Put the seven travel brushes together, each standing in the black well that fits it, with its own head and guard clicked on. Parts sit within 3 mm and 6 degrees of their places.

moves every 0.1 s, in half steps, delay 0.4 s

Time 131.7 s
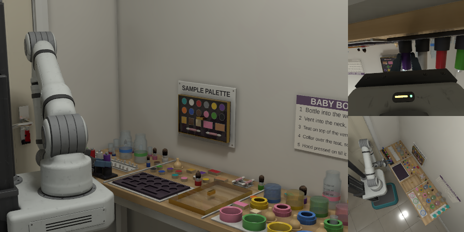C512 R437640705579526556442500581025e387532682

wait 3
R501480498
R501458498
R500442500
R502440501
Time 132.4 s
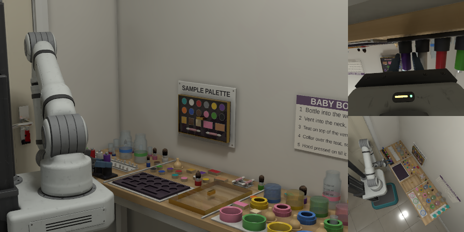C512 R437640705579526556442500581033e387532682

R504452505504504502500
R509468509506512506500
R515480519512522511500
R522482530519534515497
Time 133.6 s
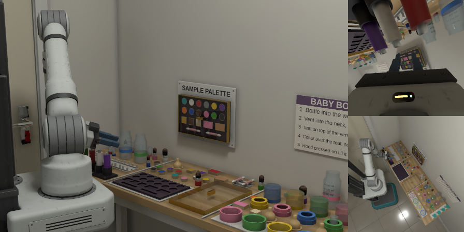C512 R447622718591536521493465593030e403514672

R536488544530552525500
R535488546530550525500
R535488546532550526500
R537488545532552526500
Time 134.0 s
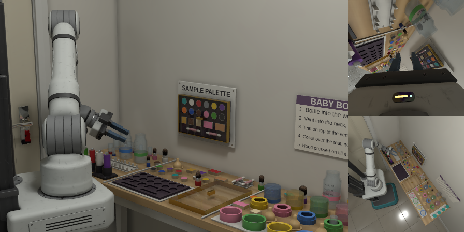C512 R455620727586552497534449579030e411515674

R537488545530552525500
R537488545530552525500
R536488544532550526500
R536488544532550526500
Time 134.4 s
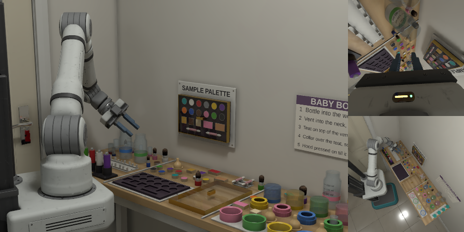C512 R462618737570569481568444548030e420517677

R534494543532552526500
R533504540530552525500
R530516537530552525500
R528530533532550526500
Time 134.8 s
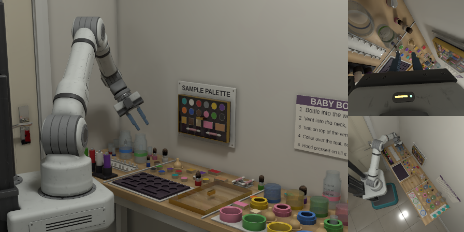C512 R468615745551583475586451512030e427520679

R522548527532550526500
R516562520530550525500
R510572512524542522500
R504574505520534518500
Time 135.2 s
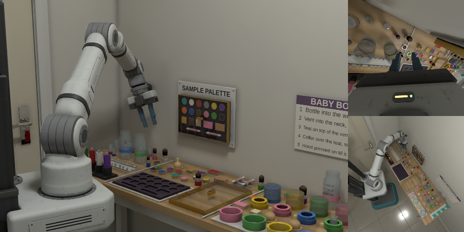C512 R475618754523596482589472465030e440526682

R502558501516524513500
R500538500510516507500
R500518500505508503500
R498508499502502501500
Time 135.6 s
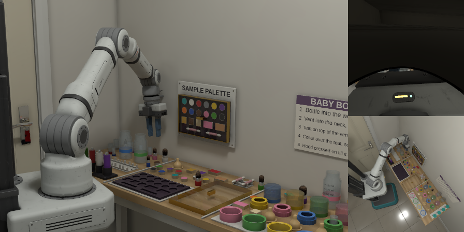C512 R478630757505600493578492438030e446529682

hold
hold
hold
R499516502
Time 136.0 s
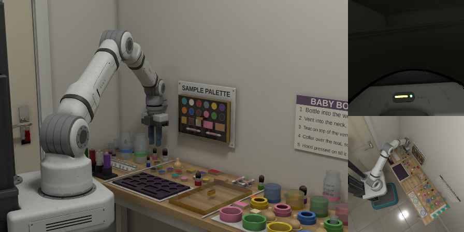C512 R478638757500600499572500430030e449531683

R497532501
R497552501500498500500
R499560502
R500554500
R500536500
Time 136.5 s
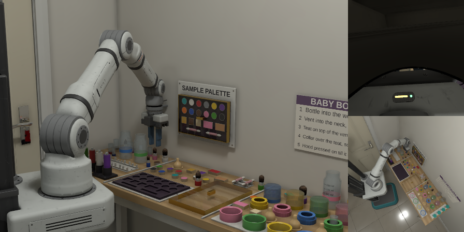C512 R478638757500600499572500430030e449531683

R500516500
hold
R500500500
R498500499500500500471
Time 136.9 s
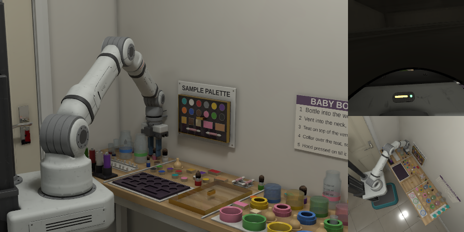C512 R478650757500600499572500431030e450537686

hold
hold
hold
hold
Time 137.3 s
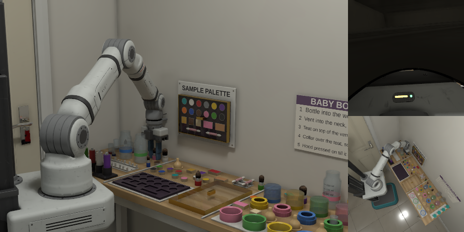C512 R478652757500600499572500431030e451538687

hold
hold
hold
R500478500
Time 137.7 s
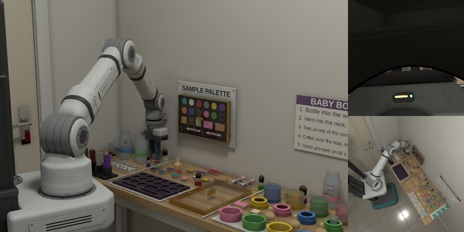C512 R477652757500600499572500431019e451538687

R500454500
R500420500
R498396499
R488382501
R476386498
R457416500
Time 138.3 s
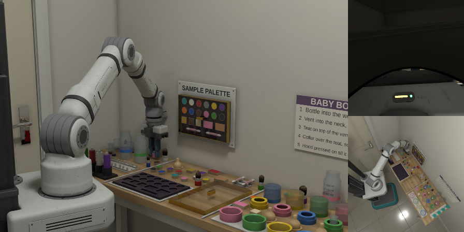C512 R477646757500600499572500431019e450534685

R442452498
R416486487
R396504474
R378512462
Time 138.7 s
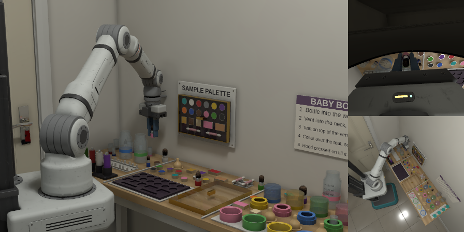C512 R474623757500600500572500431019e445523678

R370514458
R370516455
R371516454
R373516453
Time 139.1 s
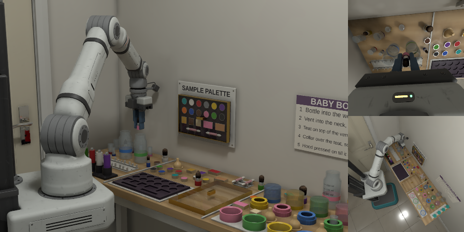C512 R456620753500600500572500431019e435516674

R378516453
R391514458
R408512464
R436508475
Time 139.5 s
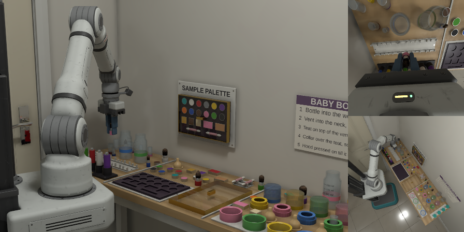C512 R433623745500600500572499431019e426511670

R459506483
R480504491
hold
hold
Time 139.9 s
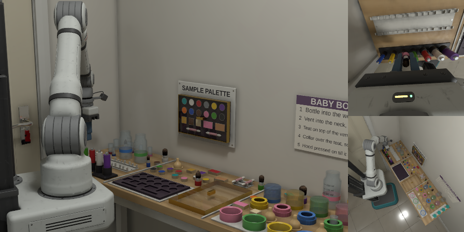C512 R409627736500600500572499431019e414507665

hold
hold
hold
R502506501
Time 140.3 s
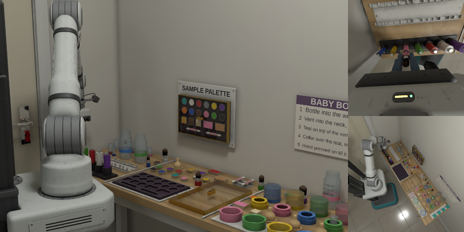C512 R405627734500600499572500431019e413507665

R504514502
R502518501
R500516500
R500516500
R500520500
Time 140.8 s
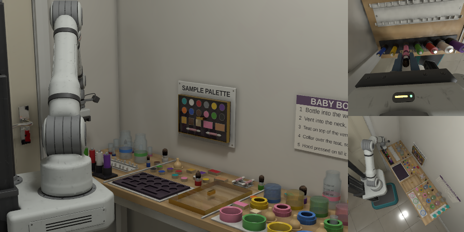C512 R405628734500600499572500431019e413508666

R502522501
R501522498
R501522498
hold
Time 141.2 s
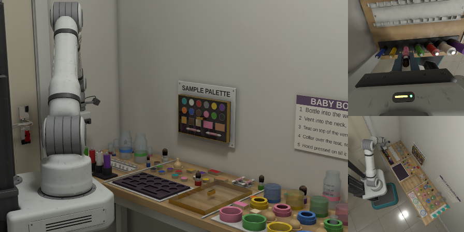C512 R405630734500600500572500431019e413508667

hold
R500512500
R500502500500500500512
R501500498
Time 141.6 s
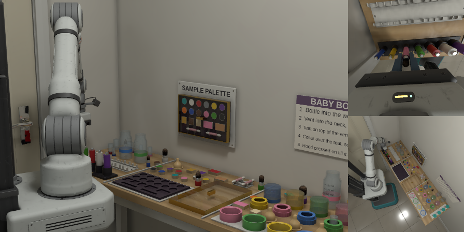C512 R405631734500600500572500431019e413509667

R501498498500500500500
hold
hold
R500500500
hold
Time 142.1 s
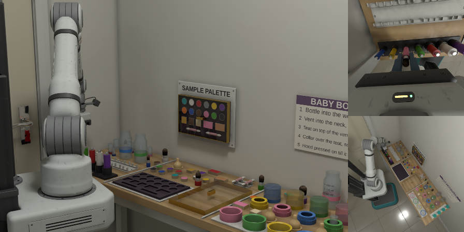C512 R405631734500600500572500431021e413509667

hold
R500484500
R504468505
R515464524503494499500
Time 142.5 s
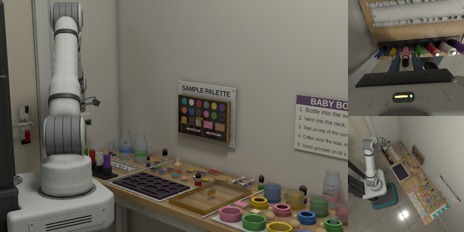C512 R405631734500600500572500431031e413508667

R530476546504488497494
R550494572506482497500
R566508592507476495500
R574520603510474494500
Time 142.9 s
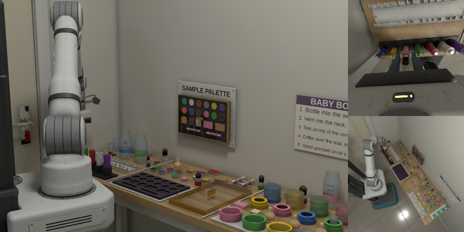C512 R405628735500600500572500431031e413507665

R575528606510474494500
R573530605510474494500
R575532606510472494500
R573532605512472495500
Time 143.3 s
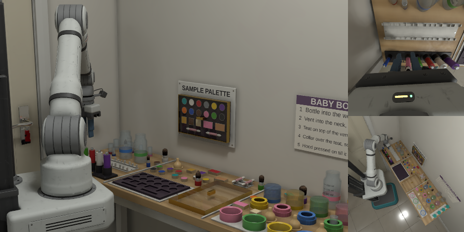C512 R415625748502600504580501440025e417512671

R571532601512474495500
R561526589510478494500
R550522572509482496500
R536516551506486497500
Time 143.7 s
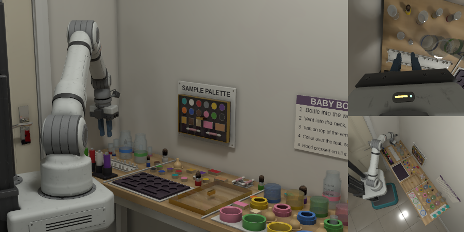C512 R430631770504599510590501456025e423525684

R523510533505492498500
R510504519503496499500
hold
hold
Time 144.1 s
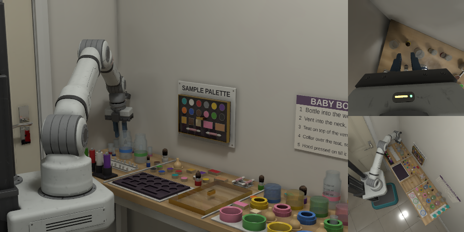C512 R442637788505598517596500472025e430540693

R499500497
hold
hold
hold
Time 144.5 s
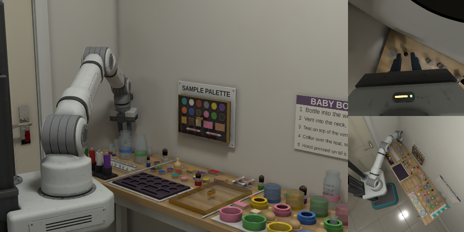C512 R446639793505598519597500476025e431546696

R500514500
R498530499
R498548499
R498554499
R498548499
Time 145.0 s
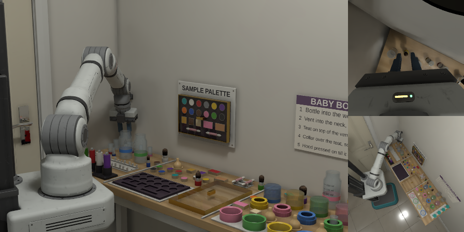C512 R445639792505598520597500475025e431546696

R500534500501500498500
R500516500
hold
hold
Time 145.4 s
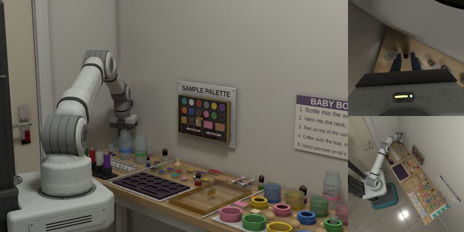C512 R445647792505598519597500475025e431549697

R500500500500500500475
hold
hold
hold
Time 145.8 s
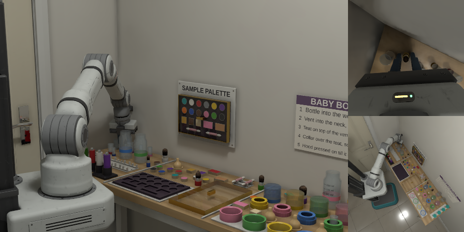C512 R445652792505598520597500475025e431552698

hold
hold
R500482500
R497462496
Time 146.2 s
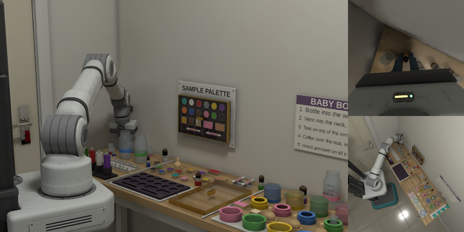C512 R445652792505598520597500475017e431552698

R483442482500502500500
R463436460500504500500
R440438438500506500500
R424448421500508500500
R414458411499510502500
R411464407497510501500
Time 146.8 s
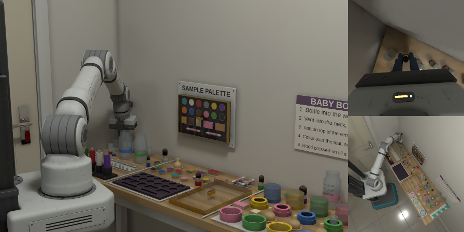C512 R444645791505598520597500475017e431546696

R411470407498510499500
R411474407500510500500
R412478410499508502500
R416480412499508502500
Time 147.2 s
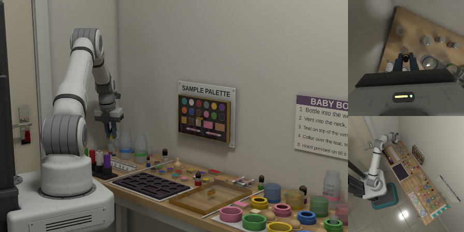C512 R430634776506598520595500470017e423527685

R425486424498508499500
R438492438498506499500
R457498457
R472502472499502502500
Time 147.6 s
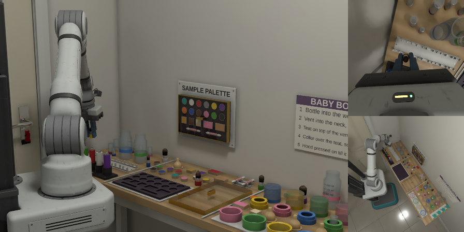C512 R410628755508598520593500463017e412511670

R485504485
R496502495
hold
hold
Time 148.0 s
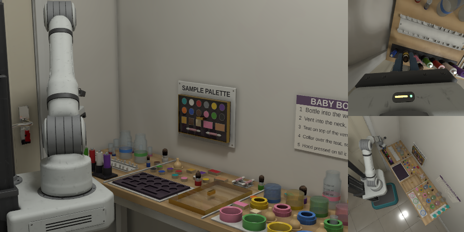C512 R399627744509598519591499460017e408507664

hold
R500506500
R500514500
R500518500
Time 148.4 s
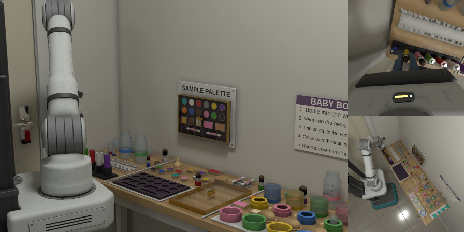C512 R397627742509598519591500459017e407507664

R500516500
R501516498
R501520498
R502524501
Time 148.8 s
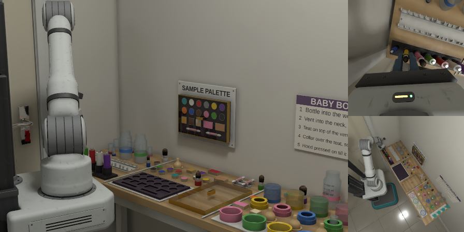C512 R397629742509598519591500459017e407507664

R502524501
hold
hold
R502512501
